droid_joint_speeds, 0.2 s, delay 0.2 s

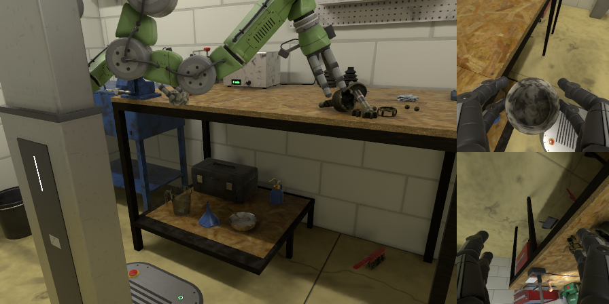R joints 57 -25 88 73 123 144 42, 321 -566 831, 23 -35 -91, 90 42 7, 126, tips 18 -74 147, 18 74 147, -18 74 147, -18 -74 147. L joints -10 -51 70 106 79 -119 84, 368 -10 774, 24 -67 -71, -94 -33 0, 72, tips 18 44 147, 18 -44 147, -18 -44 147, -18 44 146. Torso joints 676. Camera -532 -799 942, 79 52 -33, 54 -84 -3

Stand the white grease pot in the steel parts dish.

[0.01, 0.01, -0.02, 0.01, 0.00, 0.00, 0.00, 0.00, 0.000, 0.000, 0.000, 0.000, 0.000, 0.000, 0.000, 0.000, 0.000, 0.000, 0.000, 0.000, -0.01, -0.01, 0.01, 0.00, -0.01, 0.01, 0.00, 0.43, 0.000, 0.000, 0.000, 0.000, 0.000, 0.000, 0.000, 0.000, 0.000, 0.000, -0.001, 0.006, -0.097]
